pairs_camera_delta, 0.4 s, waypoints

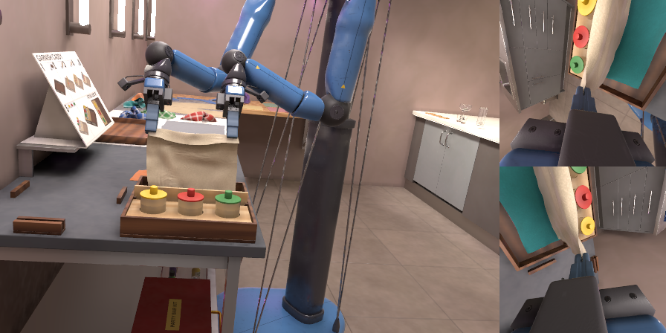R -255 -99 1115, -2 94 -35, 14 -34 -93, 2. L -47 -84 1143, -2 93 -35, -15 35 93, 2. Base. Camera 1286, 10 -96 -26

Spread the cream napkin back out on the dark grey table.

R: position x=+4 y=-10 z=-23 rotation rx=-3.7 ry=-0.2 rz=-0.5 grip=+1 | L: position x=+4 y=-9 z=-23 rotation rx=-3.9 ry=-0.3 rz=-0.3 grip=+1 | base forward=+0 left=+0 turn_left=+0.0
